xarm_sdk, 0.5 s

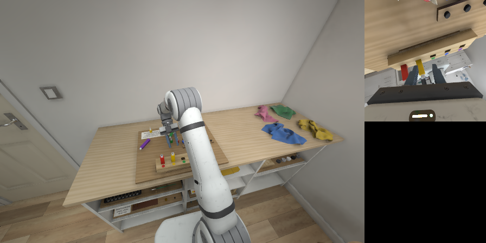R 496 84 122, -71 -14 -69, -3 -97 23, 36. Base. Camera 9 133 679, 77 -16 -62, -20 -98 0
arm.set_servo_cartesian([496.2, 84.3, 122.0, 161.7, 43.2, -14.8])
arm.set_gripper_position(280)
base.move(0.0, 0.0, 0.0)

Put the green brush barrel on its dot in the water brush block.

arm.set_servo_cartesian([584.3, 65.6, 106.7, 163.4, -0.7, -20.2])
base.move(0.2, 0.0, 0.0)
